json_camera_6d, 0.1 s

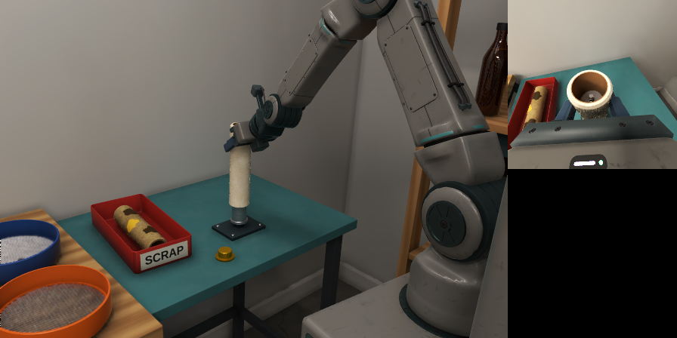R -39 -61 1208, -46 29 84, 84 -16 51, 54. Camera 603, 3 -94 -35
{"arm": {"position": [-0.039, -0.061, 1.208], "rotation": [-0.284, -0.943, 0.173, 0.843, -0.160, 0.513], "gripper": 0.054}}

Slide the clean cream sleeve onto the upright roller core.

{"arm": {"position": [-0.039, -0.033, 1.217], "rotation": [-0.287, -0.941, 0.179, 0.842, -0.158, 0.516], "gripper": 0.049}}
